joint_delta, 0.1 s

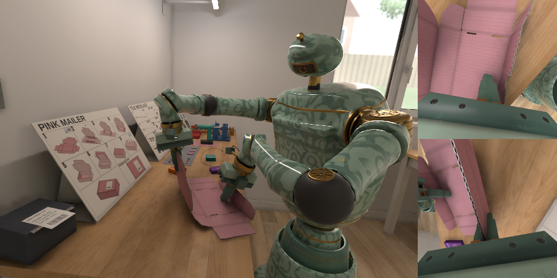R joints 107 11 -86 67 140 -123 8, 574 -48 112, -15 0 -99, 99 3 -15, 1. L joints 89 27 -90 128 83 -96 40, 428 10 17, 30 -28 -91, -95 -3 -30, 0. Torso joints 203. Base. Camera 684 625 377, -29 -93 -24, -96 29 5

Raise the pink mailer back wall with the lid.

R516520499552509506529499 L493500499489493507488500 B500500500
